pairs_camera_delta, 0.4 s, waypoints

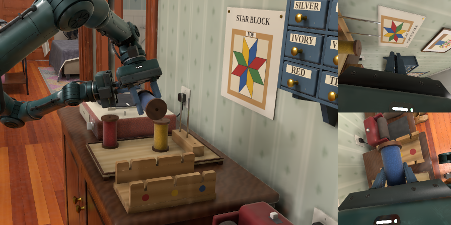R -50 -14 1041, 32 94 -14, -91 27 -31, 44. L -103 -88 1251, 98 -14 -11, -17 -92 -34, 5. Base. Camera 500, 4 -96 -28

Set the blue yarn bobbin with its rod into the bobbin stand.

R: position x=+0 y=+0 z=+0 grip=-10 | L: position x=-35 y=-2 z=-5 rotation rx=+0.0 ry=+0.0 rz=+0.0 grip=-4 | base forward=+0 left=+0 turn_left=+0.0
